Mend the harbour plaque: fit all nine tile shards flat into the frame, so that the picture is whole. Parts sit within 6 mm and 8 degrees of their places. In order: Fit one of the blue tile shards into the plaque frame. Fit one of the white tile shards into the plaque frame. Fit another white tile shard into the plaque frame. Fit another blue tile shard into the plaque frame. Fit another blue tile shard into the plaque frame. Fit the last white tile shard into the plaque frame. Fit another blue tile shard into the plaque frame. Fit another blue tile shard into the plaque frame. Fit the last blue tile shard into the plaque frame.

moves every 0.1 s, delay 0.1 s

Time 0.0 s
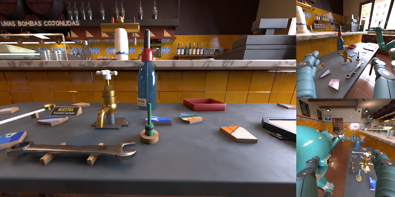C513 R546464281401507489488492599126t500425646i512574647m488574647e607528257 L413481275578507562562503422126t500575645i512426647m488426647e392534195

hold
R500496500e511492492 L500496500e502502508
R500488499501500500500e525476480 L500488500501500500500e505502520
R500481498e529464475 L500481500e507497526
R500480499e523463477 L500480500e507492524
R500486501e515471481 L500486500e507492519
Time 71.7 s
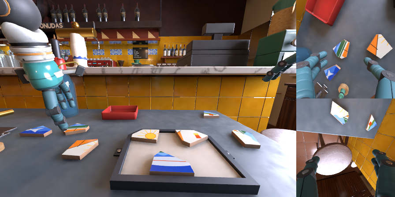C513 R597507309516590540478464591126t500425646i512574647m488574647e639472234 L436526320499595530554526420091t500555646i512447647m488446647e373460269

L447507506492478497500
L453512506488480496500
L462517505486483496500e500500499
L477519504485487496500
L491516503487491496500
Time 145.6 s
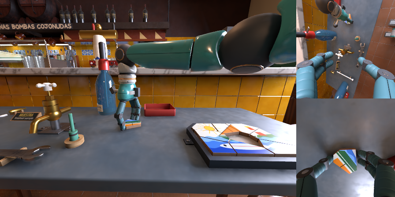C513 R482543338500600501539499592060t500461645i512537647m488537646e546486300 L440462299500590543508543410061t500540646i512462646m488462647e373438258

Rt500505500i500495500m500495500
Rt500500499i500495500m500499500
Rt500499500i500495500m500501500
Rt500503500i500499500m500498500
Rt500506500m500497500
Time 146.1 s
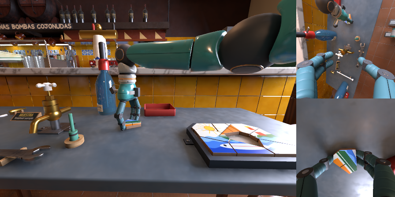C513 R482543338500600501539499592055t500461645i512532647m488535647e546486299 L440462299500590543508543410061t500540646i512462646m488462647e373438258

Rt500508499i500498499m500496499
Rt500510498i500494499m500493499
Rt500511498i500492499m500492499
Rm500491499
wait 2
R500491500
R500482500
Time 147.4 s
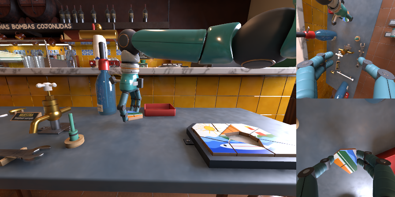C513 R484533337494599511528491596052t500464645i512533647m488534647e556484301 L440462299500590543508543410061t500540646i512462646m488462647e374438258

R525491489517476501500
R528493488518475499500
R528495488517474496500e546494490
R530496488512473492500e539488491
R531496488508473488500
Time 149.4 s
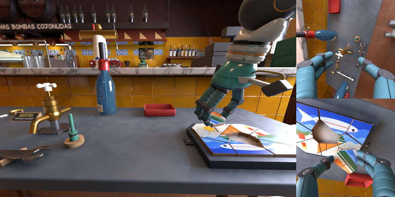C513 R548528313497596527405506468052t500464645i512532647m488534647e620462273 L440463299500590543508543410061t500540646i512462646m488462647e373438258

R529503491488473493500
R525505492489475495500
R521507493490478497500
R515509496492481498500
R509511498494485499500
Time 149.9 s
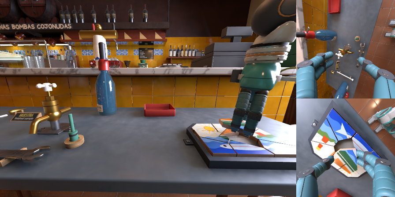C513 R563530308500600506431505427052t500464645i512532647m488534647e625460265 L440463299500590543508543410061t500540646i512462646m488462647e373438258

R503508499496491499500
hold
hold
hold
R500500500
R501501500500500501500
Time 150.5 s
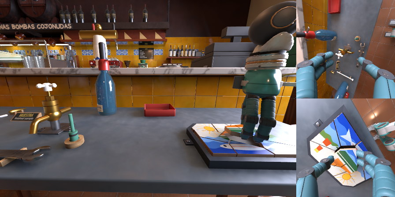C513 R565533307501600500443500418052t500464645i512532647m488534647e625462266 L440463299500590543508543410061t500540646i512462646m488462647e373438258

R501503499
R501503499
R501503499
R501504499
R500505500
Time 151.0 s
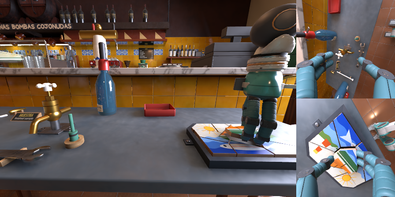C513 R565535307500600500443500418052t500464645i512532647m488534647e625462265 L440463299500590543508543410061t500540646i512462646m488462647e373438258

R500505500
R500505500e499498501
R500500500e500500500
hold
hold
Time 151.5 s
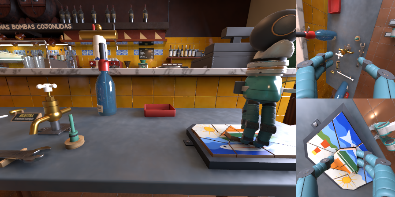C513 R565536307500600500443500418052t500464645i512532647m488534647e625462265 L440463299500590543508543410061t500540646i512462646m488462647e373438258

hold
hold
hold
Rt500509499m500493499
Rt500504500i500497500m500497500
Rt500499500i500501500m500501500
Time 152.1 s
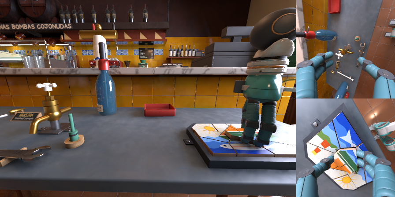C513 R565536307500600500443500418052t500464645i512532647m488534647e625463265 L440462299500590543508543410061t500540646i512462646m488462647e373438258

Rt500498500i500502500m500502500
Rt500497500i500504500m500503500
Rm500503500
Rt500499500i500503500m500503500
Ri500503500
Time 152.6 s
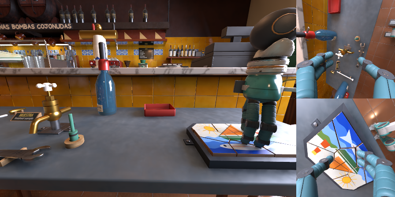C513 R565536307500600500443500418058t500460646i512535647m488537647e625463265 L440463299500590543508543410061t500540646i512462646m488462647e373438258

hold
hold
R500488499i500501500
R500474499501499500500
R500461500504499500500i500501500
R500453499506500500500
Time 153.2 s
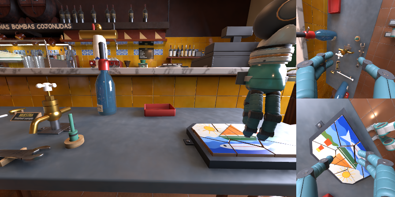C513 R565529307500600501444501417060t500460646i512537647m488538647e626460264 L440462299500590543508543410061t500540646i512462646m488462647e373438258

R500451498506500500500
R500455499505500500500
R500465499503500500500
R500475500
R500487500
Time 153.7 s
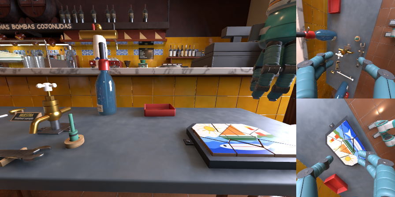C513 R565506307500599510444508418060t500461646i512538647m488538647e627452259 L440463299500590543508543410061t500540646i512462646m488462647e373438258

R500496500500500500500
hold
hold
R500500500
hold
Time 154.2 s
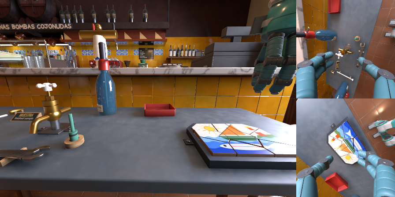C513 R565504307500599510443508418060t500461646i512538647m488538647e627451259 L440462299500590543508543410061t500540646i512462646m488462647e373438258

hold
hold
hold
hold
hold
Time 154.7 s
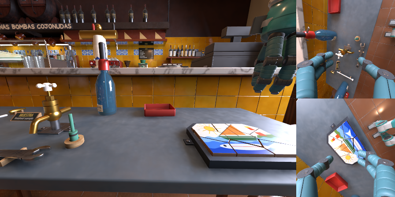C513 R565504307500599510443508418060t500461646i512538647m488538647e627451259 L440462299500590543508543410061t500540646i512462646m488462647e373438258

done
